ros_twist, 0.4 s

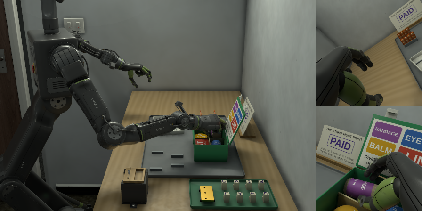R 628 -321 78, 53 33 -78, 85 -30 45, 37, tips 15 19 124, 23 71 125, 6 71 125, -10 42 58, -22 41 52. L 480 176 176, 39 -14 -91, -86 30 -42, 58, tips 15 -10 124, 24 -83 125, 6 -83 125, -10 -40 66, -21 -39 60. Base. Camera -183 -1641 778, 36 86 -35, 92 -39 -2

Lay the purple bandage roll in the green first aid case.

right_twist: {linear: {x: -0.004, y: 0.002, z: 0.033}, angular: {x: 0.00, y: 0.00, z: 0.00}}
right_gripper: {position: 0.043}
right_thumb: {thumb_x: 0.000, thumb_y: 0.000, thumb_z: 0.000}
right_index: {index_x: 0.000, index_y: 0.000, index_z: 0.000}
right_middle: {middle_x: 0.000, middle_y: 0.000, middle_z: 0.000}
right_ring: {ring_x: 0.000, ring_y: 0.000, ring_z: 0.000}
right_little: {little_x: 0.000, little_y: 0.000, little_z: 0.000}
left_twist: {linear: {x: 0.000, y: 0.000, z: 0.000}, angular: {x: 0.00, y: 0.00, z: 0.00}}
left_gripper: {position: 0.058}
left_thumb: {thumb_x: 0.000, thumb_y: 0.000, thumb_z: 0.000}
left_index: {index_x: 0.000, index_y: 0.000, index_z: 0.000}
left_middle: {middle_x: 0.000, middle_y: 0.000, middle_z: 0.000}
left_ring: {ring_x: 0.000, ring_y: 0.000, ring_z: 0.000}
left_little: {little_x: 0.000, little_y: 0.000, little_z: 0.000}
cmd_vel: {linear: {x: 0.000, y: 0.000}, angular: {z: 0.000}}
